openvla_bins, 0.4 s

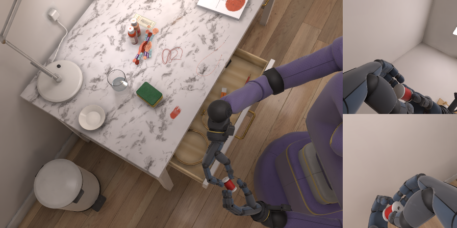R 157 193 963, 55 83 6, -84 55 6, 20, tips 17 20 106, 26 56 107, 7 56 107. L 188 225 969, -48 -87 -6, 74 -44 51, 42, tips 16 -11 106, 26 -69 107, 7 -69 107. Camera 1976, -7 -34 -94

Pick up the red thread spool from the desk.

128 128 128 128 128 128 14 128 128 128 128 128 128 128 128 128 127 128 128 128 128 128 98 128 124 128 128 133 128 128 133 128
